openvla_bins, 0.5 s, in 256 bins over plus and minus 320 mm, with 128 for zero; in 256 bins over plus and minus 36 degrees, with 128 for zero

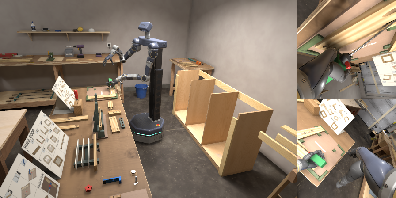R -514 -438 2372, -3 91 42, -86 19 -47, 96, tips 15 -12 123, 21 106 124, 4 106 125, -13 107 122, -28 104 102. L -530 -189 2324, -94 -3 -35, 25 -74 -63, 0, tips 16 -35 119, 20 -50 123, 5 -43 120, -12 -48 119, -30 -65 109. Base. Camera 924, 3 -91 -42

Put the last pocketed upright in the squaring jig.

128 128 128 128 128 128 255 128 128 128 128 128 128 128 128 128 128 128 128 128 128 128 124 113 140 128 128 128 0 128 128 128 128 128 128 128 128 128 128 128 128 128 128 128 128 128 129
